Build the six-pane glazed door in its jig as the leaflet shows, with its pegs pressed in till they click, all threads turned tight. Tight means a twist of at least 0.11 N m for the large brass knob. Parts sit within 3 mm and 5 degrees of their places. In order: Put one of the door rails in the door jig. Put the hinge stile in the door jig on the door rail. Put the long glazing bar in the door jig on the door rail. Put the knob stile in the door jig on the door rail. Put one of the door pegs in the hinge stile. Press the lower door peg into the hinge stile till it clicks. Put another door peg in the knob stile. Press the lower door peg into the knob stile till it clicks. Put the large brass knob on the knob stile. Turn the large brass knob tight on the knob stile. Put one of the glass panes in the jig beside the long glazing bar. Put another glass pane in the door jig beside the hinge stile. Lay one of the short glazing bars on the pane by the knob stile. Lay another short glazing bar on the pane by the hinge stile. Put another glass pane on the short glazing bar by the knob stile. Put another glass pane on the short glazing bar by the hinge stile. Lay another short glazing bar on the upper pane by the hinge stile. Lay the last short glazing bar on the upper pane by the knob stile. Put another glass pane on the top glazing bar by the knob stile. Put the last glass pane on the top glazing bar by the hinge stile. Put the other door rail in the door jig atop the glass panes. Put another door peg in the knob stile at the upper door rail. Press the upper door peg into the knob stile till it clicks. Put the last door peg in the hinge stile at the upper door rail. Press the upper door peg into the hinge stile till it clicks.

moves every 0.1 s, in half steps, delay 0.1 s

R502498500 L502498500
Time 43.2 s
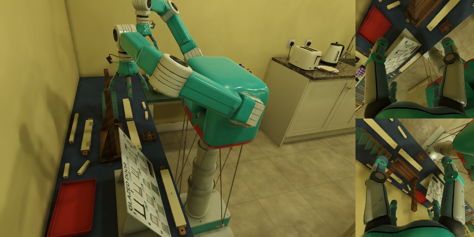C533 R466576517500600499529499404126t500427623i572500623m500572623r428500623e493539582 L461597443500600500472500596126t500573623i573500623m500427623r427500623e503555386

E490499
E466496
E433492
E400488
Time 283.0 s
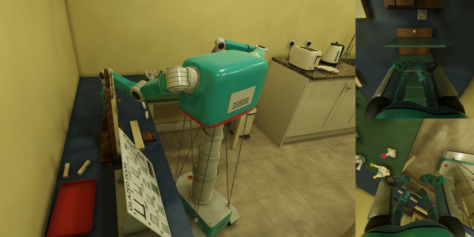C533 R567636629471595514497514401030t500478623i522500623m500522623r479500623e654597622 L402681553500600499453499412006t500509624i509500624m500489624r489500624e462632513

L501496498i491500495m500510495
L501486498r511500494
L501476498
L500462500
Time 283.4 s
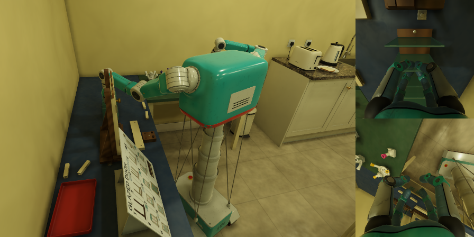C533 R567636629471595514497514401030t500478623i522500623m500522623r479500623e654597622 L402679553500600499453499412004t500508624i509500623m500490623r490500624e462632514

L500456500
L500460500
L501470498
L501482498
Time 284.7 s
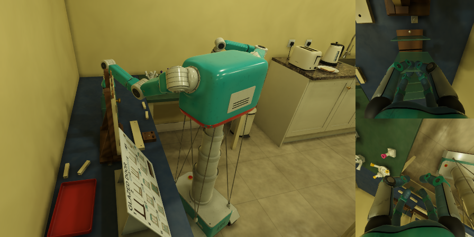C533 R567636629471595514497514401030t500478623i522500623m500522623r479500623e654597622 L400665554488599488451484414004t500508624i509500623m500490623r490500624e462628517

L461412518488506516500
L464402517
L477394510507498495500
L496394502517494485500
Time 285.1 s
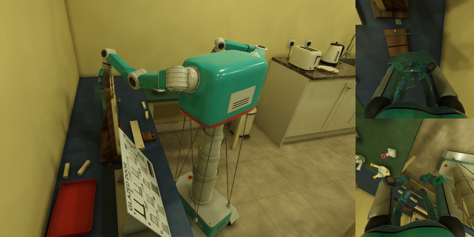C533 R567636629471595514497514401030t500478623i522500623m500522623r479500623e654597622 L392646557479596482450473417004t500508624i509500623m500490623r490500624e456610520

L511406493522494479500
L519420489521494476500e498456509
L521440489518494481500e525464530
L525462491510496487500e538470540
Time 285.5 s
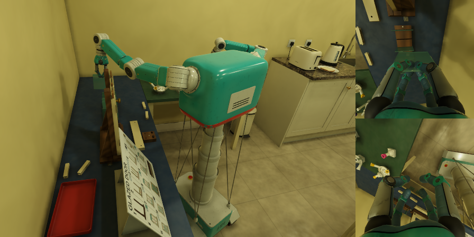C533 R567636629471595514497514401030t500478623i522500623m500522623r479500623e654597622 L394627556494600496452494412004t500508624i509500623m500490623r490500624e456599523

L521472489503498492500e534476531
L521472486502500497500e531482529
L524472486501500498500e533484529
L521480489i491501495m499508496r511501494e530486523
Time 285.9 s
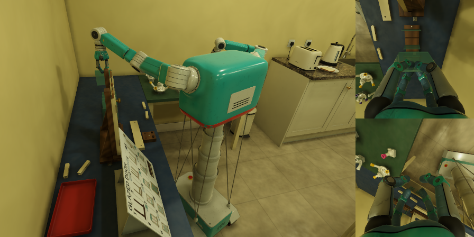C533 R567636629471595514497514401030t500478623i522500623m500522623r479500623e654597622 L398622554499600500453500412004t500508624i509500623m500490623r490500624e461596528

L512488494i491501495m499508496r511501494
Li491501495m499508496r511501494
Li492501495m499508496r511501494
Li492501495m499508496r511501494
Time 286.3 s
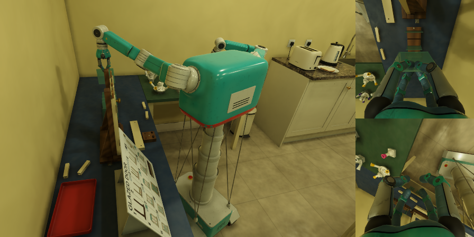C533 R567636629471595514497514401030t500478623i522500623m500522623r479500623e654597622 L401620553499600500453500412004t500508624i509500623m500490623r490500624e465594531

Li492501496m499508496r511501494 B498500497
Li492501496m499508496r511501494 B491500487
Li492501496m499508496r511501494 B481501470
R508494493 L509492494i491501495m499508496r511501494 B471500455
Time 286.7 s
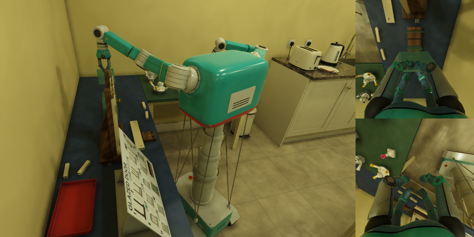C533 R571636627472595514495513401030t500478623i522500623m500522623r479500623e661597615 L403621555500600500451500413004t500508624i509500623m500490623r490500624e469594532

R509494494 L508492496i491501495m499508496r511501494 B463499444
L501496498i491501495m499508496r511501494 B457499431
Li492501496m499508496r511501494 B455498421
R503498499 L502496501i492501496m499508496r511501494 B456497418
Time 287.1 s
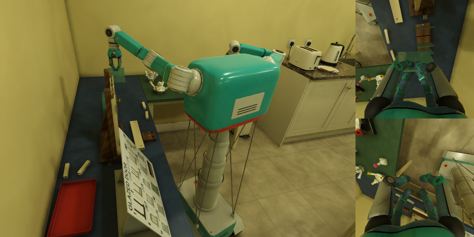C533 R597636610474595518481514403030t500478623i522500623m500522623r479500623e684597586 L421620562500600500439500420004t500508624i509500623m500490623r490500624e482594530

Li492502496m499508496r511502494 B459496415
L502496501i491502495m499508496r511502494 B464495419
L500496500i491502495m499508496r511502494 B473493432
Li492502495m499508496r511502494 B483491446
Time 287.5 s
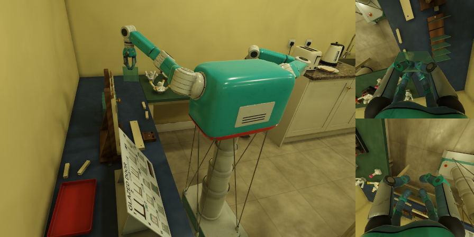C533 R621636591476595522467514407030t500478623i522500623m500522623r479500623e704597555 L440620570499600500428500430004t500508624i509500623m500490623r490500624e495594530

Li492502496m499508496r511502494
R497500503 L497500501i492502496m499508496r511502494
Li492502496m499508496r511502494
R497496497 L494496490i492502496m499508496r511502494
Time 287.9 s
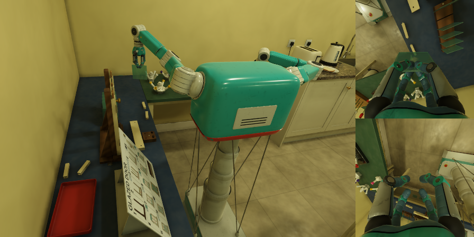C533 R631636586478595524460513410030t500478623i522500623m500522623r479500623e709597546 L448621580499600500423500436004t500508624i509500623m500490623r490500624e499594534

Li492502496m499508496r511502494
Li492502496m499508496r511502494
L501498502i492502496m499508496r511502494
Li492502496m499508496r511502494
